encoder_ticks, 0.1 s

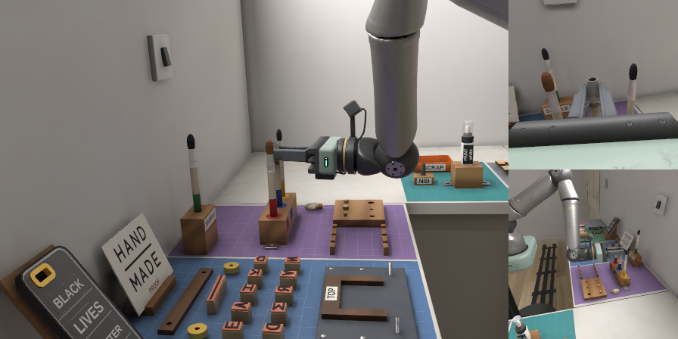R joints 7 52 -28 124 -16 -91 23, 595 -244 155, 99 -13 3, -13 -99 0, 16. Torso joints 517. Base. Camera 442 718 374, 20 -95 -25, -98 -19 -7
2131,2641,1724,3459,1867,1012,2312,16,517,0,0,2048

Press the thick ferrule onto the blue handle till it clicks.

2133,2650,1728,3455,1869,1006,2311,0,517,0,0,2048
